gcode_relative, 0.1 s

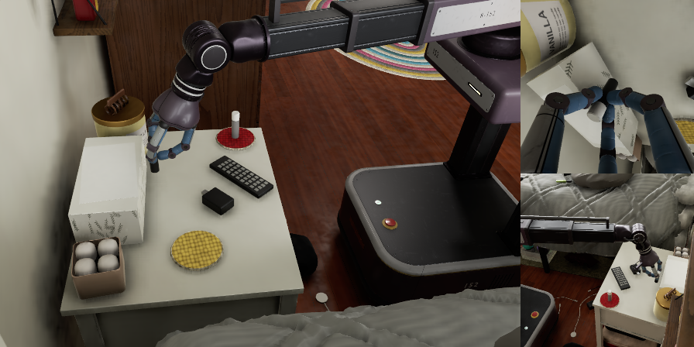R 875 208 84, 42 0 -91, -45 87 -21, 11, tips 0 -16 147, 7 4 142, -14 9 146. Camera 827 978 648, -16 -76 -63, -98 17 5

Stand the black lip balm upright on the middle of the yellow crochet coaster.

G91 G1 X0.0 Y0.0 Z0.0 A0.0 B0.0 C0.0 S0.0
